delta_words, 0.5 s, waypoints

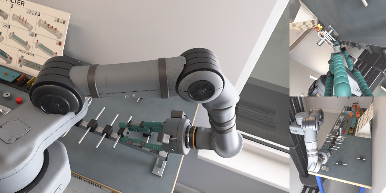R 12 614 478, -86 39 32, 36 92 -13, 37. Base. Camera 1586, 8 69 72, 99 -11 0

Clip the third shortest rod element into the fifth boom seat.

R down 17 tipaway 0 close 37 B500500500
